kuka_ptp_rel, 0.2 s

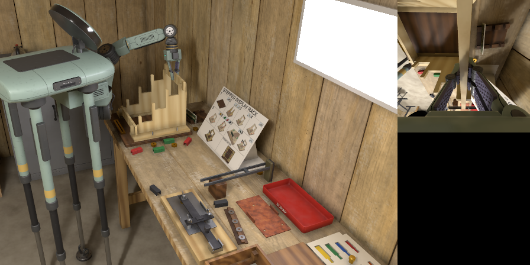R joints -52 116 69 88 51 103 -119, 685 -38 277, -7 -21 -98, 94 -34 1, 11. Torso joints 611. Base. Camera -683 -1547 1051, 63 60 -48, 70 -71 4

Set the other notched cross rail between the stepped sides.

PTP_REL {A1 -0.25, A2 0.04, A3 -0.09, A4 0.30, A5 0.04, A6 -0.35, A7 -0.43}
GRIP(0.0)
